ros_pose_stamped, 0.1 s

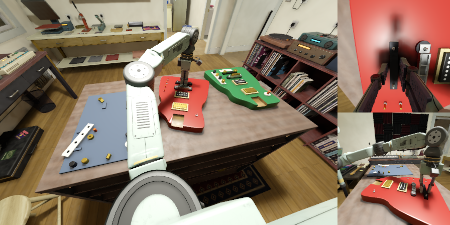R 821 -266 65, 0 0 -100, -91 41 -1, 25. Base. Head -14 48. Camera 233 -19 465, 65 -16 -74, -24 -97 0
pose: {position: {x: 0.8210, y: -0.2656, z: 0.0651}, orientation: {x: -0.541, y: 0.841, z: -0.002, w: 0.001}}
gripper: {position: 0.0250}
base: {forward: 0.0000, left: 0.0000, turn_left: 0.000}
head: {pan: -0.243, tilt: 0.838}

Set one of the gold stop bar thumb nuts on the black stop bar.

pose: {position: {x: 0.8210, y: -0.2656, z: 0.0851}, orientation: {x: -0.541, y: 0.841, z: -0.003, w: 0.001}}
head: {pan: -0.242, tilt: 0.838}
